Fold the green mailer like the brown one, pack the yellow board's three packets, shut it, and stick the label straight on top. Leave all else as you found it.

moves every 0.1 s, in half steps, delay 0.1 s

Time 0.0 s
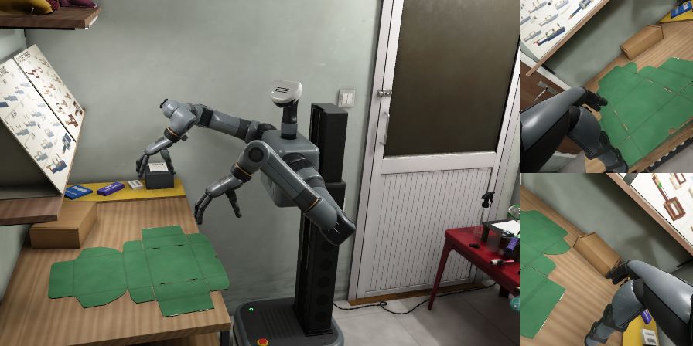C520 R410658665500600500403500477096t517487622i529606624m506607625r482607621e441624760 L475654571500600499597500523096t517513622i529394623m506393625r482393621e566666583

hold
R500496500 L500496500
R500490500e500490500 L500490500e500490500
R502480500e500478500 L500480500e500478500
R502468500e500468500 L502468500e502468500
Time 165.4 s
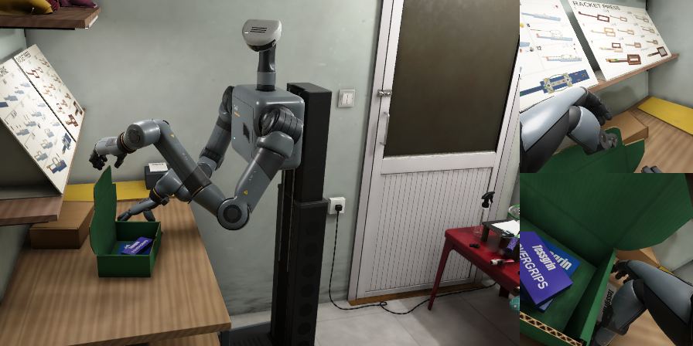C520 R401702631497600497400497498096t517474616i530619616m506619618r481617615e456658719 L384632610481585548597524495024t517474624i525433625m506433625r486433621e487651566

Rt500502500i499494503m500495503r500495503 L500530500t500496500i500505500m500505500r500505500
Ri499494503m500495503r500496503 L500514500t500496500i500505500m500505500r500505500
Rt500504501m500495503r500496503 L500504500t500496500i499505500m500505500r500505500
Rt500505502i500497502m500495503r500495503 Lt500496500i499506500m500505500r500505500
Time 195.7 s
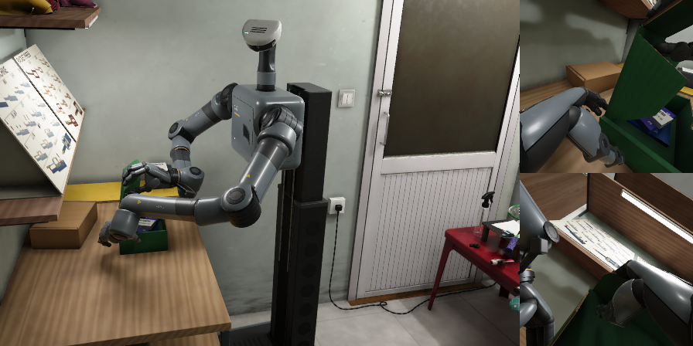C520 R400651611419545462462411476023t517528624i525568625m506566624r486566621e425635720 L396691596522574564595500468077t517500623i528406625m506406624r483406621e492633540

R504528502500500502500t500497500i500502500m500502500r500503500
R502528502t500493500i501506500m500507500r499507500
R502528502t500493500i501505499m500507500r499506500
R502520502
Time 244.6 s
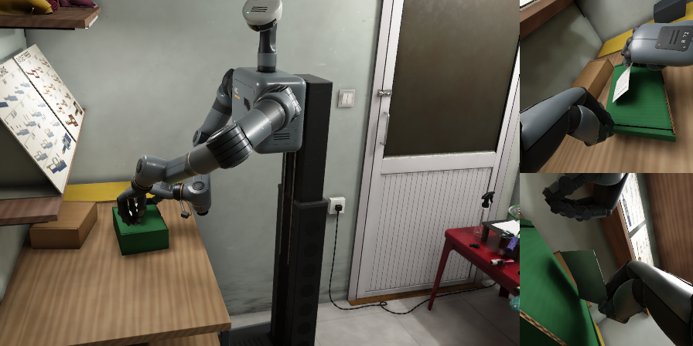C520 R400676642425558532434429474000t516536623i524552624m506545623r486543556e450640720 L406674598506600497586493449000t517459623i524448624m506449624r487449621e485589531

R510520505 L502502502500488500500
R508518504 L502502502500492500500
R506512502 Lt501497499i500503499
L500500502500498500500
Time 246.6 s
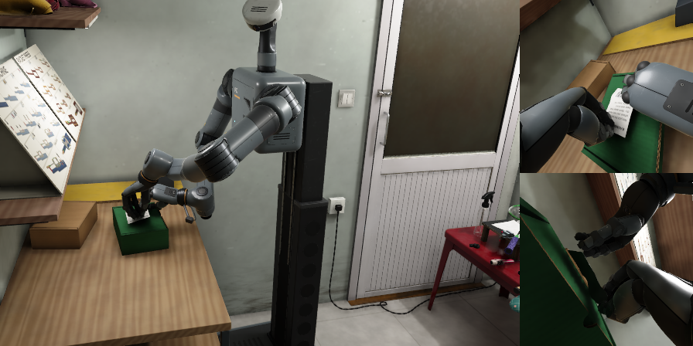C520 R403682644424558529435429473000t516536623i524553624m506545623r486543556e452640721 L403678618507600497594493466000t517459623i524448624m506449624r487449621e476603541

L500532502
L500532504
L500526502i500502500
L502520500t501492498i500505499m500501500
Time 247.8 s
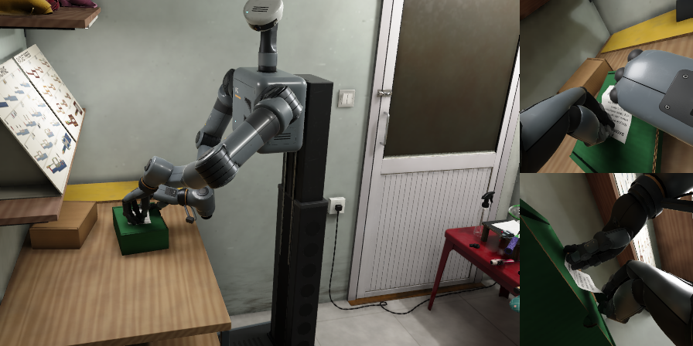C520 R403682643424558529435429473000t516535623i524553624m506545623r486543556e451640721 L403684620506600498594494466000t516460623i524452624m506451623r487449621e475608544

R498498500t500498500i500503500m500502500
Rt500497500i500503500m500503500
R498498502t500494500i501507500m500508500r500499502
R497498510t500492500i501507500m500514501r500499505
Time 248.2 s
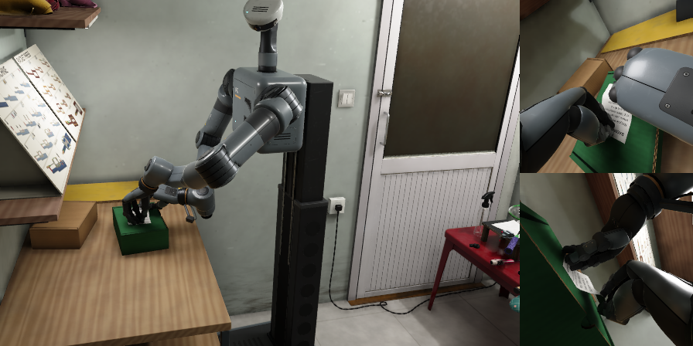C520 R403681644424558529435429473002t516533623i524555624m506547623r486543556e451640721 L403684620506600498594494466000t516460623i524452624m506451623r487449621e475608544

R497498522t500492500m500513501r500499505e493490518
R494498530t499493500m500509501r500499505
R494498534t497494501r500499505
R494498536t495494501i500501500r500499504
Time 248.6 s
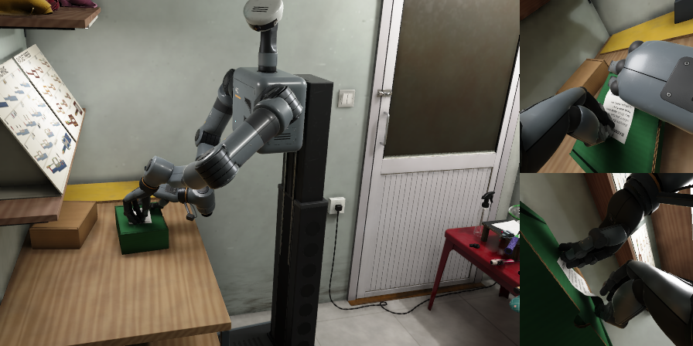C520 R403680647424558529435429473017t521528623i525562624m506561624r487542561e450639724 L403684621506600498594494466000t515460623i524452624m506451623r487449621e475608544

R494498536t493495501m500501500r500499504
R494500526t492496501
Rt491496500
Rt494498500
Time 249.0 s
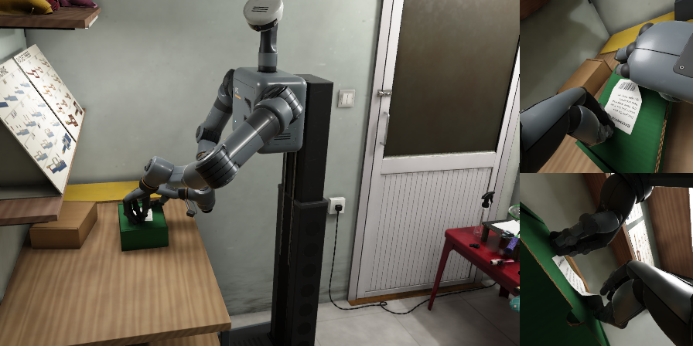C520 R402680652424558529435429473022t518524624i525563624m506563624r487540566e451636729 L403684621506600498594494466000t515459623i524452623m506451623r487449621e475608544

Rt497500500
Rt499502500
Rt501503500
R496502498t502503500
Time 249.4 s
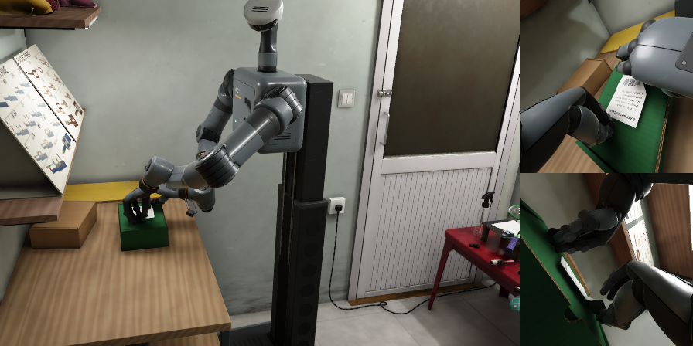C520 R402680653424558529435429473024t512523624i525563624m506563624r487540567e451636729 L403684621506600498594494466000t515459623i524452624m506451623r487449621e475608544

Rt503503500
R496502498
R496502498t502502500
Rt502502500
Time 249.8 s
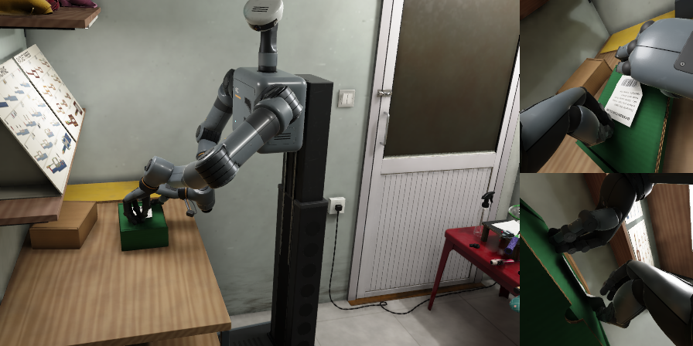C520 R402680653424558529435429473021t515526624i525563624m506563624r487540567e451636729 L403684621506600498594494466000t515459623i524452624m506451623r487449621e475608544

hold
Rt502501500
hold
hold
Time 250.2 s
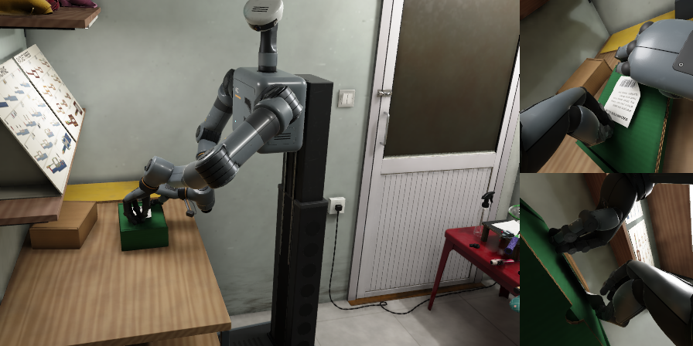C520 R402680653424558529435429473019t517527624i525563624m506563624r487540567e451636729 L403684621506600498594494466000t515459623i524452624m506451623r487449621e475608544

hold
Rt500499499 L502500492
L502482494
R500502498500498500500 L500476508500508500500t503488496e490478495
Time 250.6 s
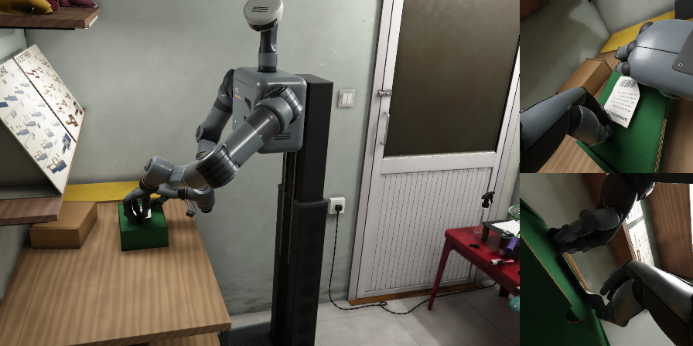C520 R402680653424558529435429473019t518528624i525563624m506563624r487540567e451636729 L403684620507600497594493466000t515459623i524451624m506450623r487449621e475607544

R502500498500496500500t499499500 L503482522500518500500
R504500498500494500500 L504490528500520500500
R504500496500492500500 L502496526500516500500
R502500496500492500500 L499500514500510500500
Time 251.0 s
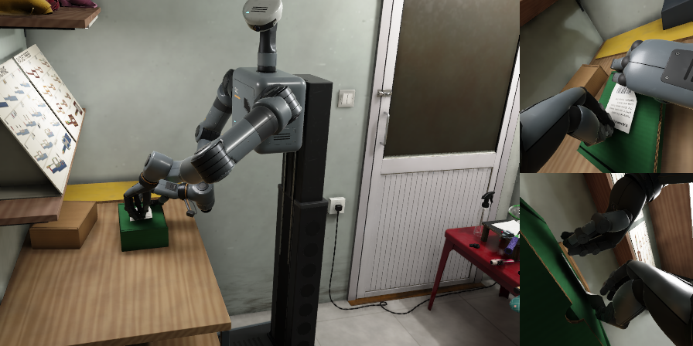C520 R402680652423558527436429471020t517526623i525563624m506563624r487540567e450636730 L404680624507600497590493457000t516458623i524450624m506450624r487449621e473604544

R502500496500494500500 L500500504
R502500496500496500500t500500501 Lt502496499i500502499m500500501
R502500498 Lt501498500i500501500m500499501
Lt501498499
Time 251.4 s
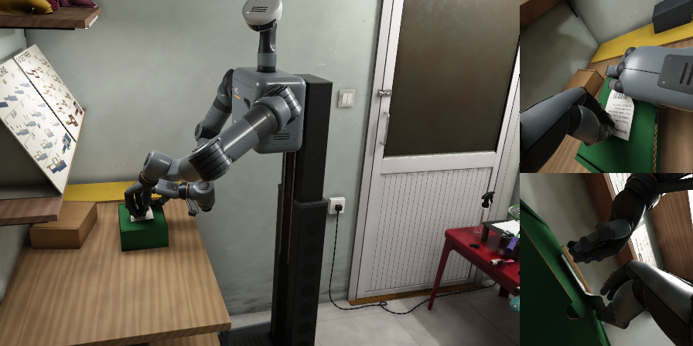C520 R402680651422558524437429468020t517526623i525563624m506563624r487540567e450635731 L403680625506600496588493453000t516459623i524450624m506450624r487449621e472603545

Rt500501500 Lt501498499
Li500502499m500501499
hold
R502500500 Lt501497499i500501499
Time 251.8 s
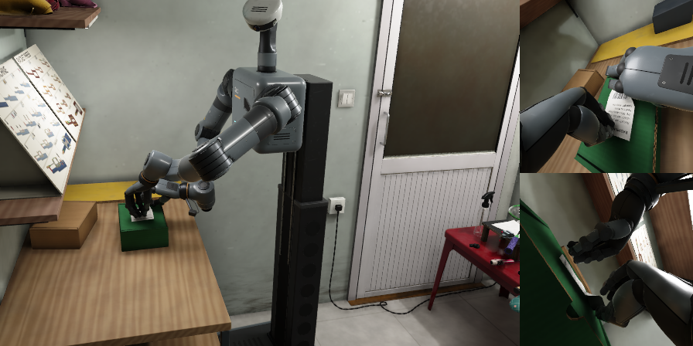C520 R402680651422558524437429468020t517526624i525563624m506563624r487540567e450635731 L404680625506600496588493453000t516460623i524449625m506449624r487449621e472603545

R502500502
hold
hold
hold
